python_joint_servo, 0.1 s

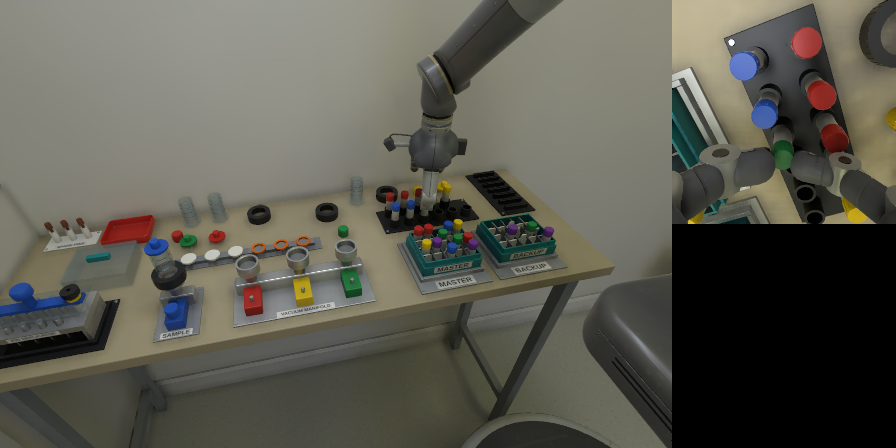R joints -45 34 -25 103 4 55 18, 548 235 62, 0 0 -100, 93 -36 0, 10, tips 0 -19 159, 30 124 158, 0 15 161, -30 124 158. Torso joints 721. Base. Camera -103 547 554, 77 -12 -62, -18 -98 -4
arm.servo_j([-0.793, 0.598, -0.438, 1.804, 0.077, 0.954, 0.312])
arm.gripper.move(0.010)
arm.move_thumb(0.000, -0.019, 0.159)
arm.move_index(0.030, 0.124, 0.158)
arm.move_middle(0.000, 0.015, 0.161)
arm.move_ring(-0.030, 0.124, 0.158)
torso.move(0.721)
base.move(0.000, 0.000, 0.000)

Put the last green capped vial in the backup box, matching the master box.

arm.servo_j([-0.796, 0.588, -0.441, 1.802, 0.068, 0.966, 0.313])
arm.gripper.move(0.000)
arm.move_thumb(0.000, -0.016, 0.157)
arm.move_index(0.030, 0.116, 0.164)
arm.move_middle(0.000, 0.010, 0.158)
arm.move_ring(-0.030, 0.116, 0.164)
